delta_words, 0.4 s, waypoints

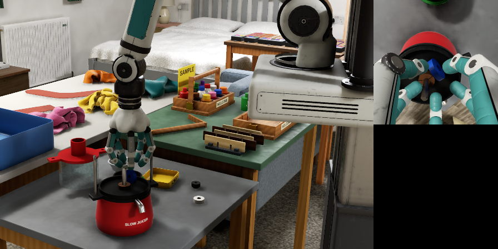R -136 543 1368, 0 100 0, 70 0 -71, 42, tips 0 -29 147, 27 -9 146, 17 23 147, -17 23 146, -27 -9 146. Base. Camera 712, 1 31 95, 100 -3 0

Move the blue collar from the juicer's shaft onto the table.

R down 32 near 1 tipaway 0 close 1t500500500i500500500m500500500r500500500l500500500 B500500500
